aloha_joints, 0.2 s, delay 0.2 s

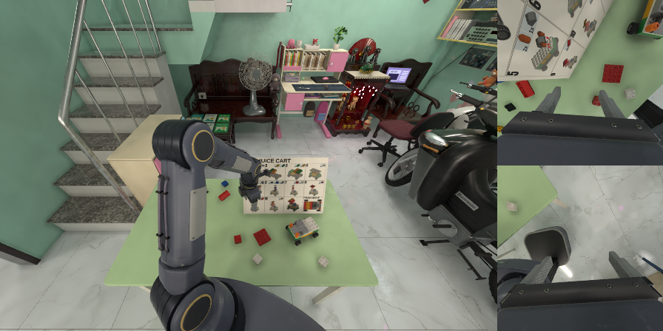R joints 10 -17 -27 115 -25 69 -24, 221 -441 1014, 0 1 -100, -10 -99 -1, 110. L joints -14 34 -16 104 -16 45 -29, 459 210 871, 0 -1 -100, -64 -76 0, 74. Torso joints 486. Base. Camera 48 33 1506, 67 30 -68, 40 -91 0
[-0.238, 0.590, -0.282, 1.810, -0.271, 0.779, -0.504, 0.67, 0.172, -0.290, -0.468, 2.004, -0.430, 1.211, -0.417, 1.00, 0.486, 0.000, 0.000, 0.000]

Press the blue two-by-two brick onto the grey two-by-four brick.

[0.032, 0.652, -0.277, 1.566, -0.223, 0.863, -0.736, 0.67, 0.172, -0.290, -0.467, 2.004, -0.431, 1.211, -0.416, 1.00, 0.486, 0.000, 0.000, 0.000]
